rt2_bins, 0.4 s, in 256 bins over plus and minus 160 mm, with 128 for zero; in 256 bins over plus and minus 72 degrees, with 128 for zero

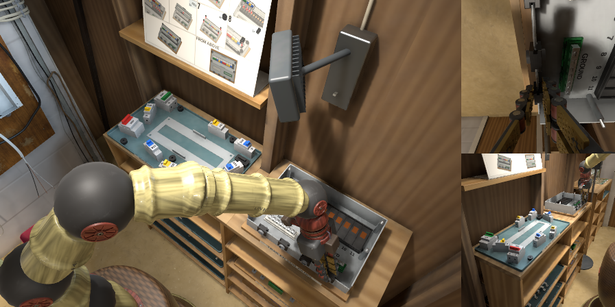R 425 -432 62, -4 -39 -92, 100 -9 -1, 13. Base. Camera 65 -386 919, 51 35 -79, 55 -84 -1

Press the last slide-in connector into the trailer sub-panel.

0 128 128 128 128 128 128 191 128 128 128
